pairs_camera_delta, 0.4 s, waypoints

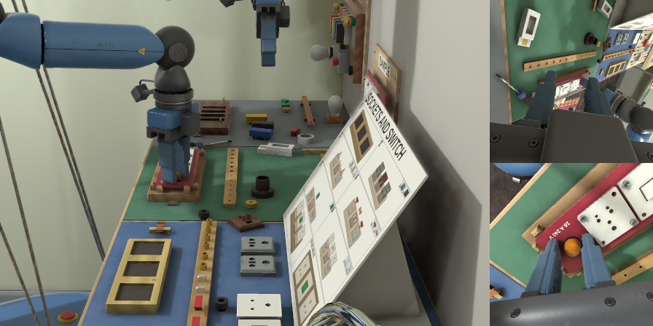R -125 16 1347, -1 94 33, 51 -28 81, 27. L 49 -225 1557, 1 90 -43, 0 -43 -90, 36. Base. Camera 510, 1 -94 -34

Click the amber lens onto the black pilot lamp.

R: position x=+1 y=+0 z=+2 rotation rx=+0.3 ry=+0.2 rz=-0.3 grip=-1 | L: position x=-1 y=+0 z=+0 rotation rx=-0.1 ry=+0.1 rz=+0.0 | base forward=+0 left=+0 turn_left=+0.0
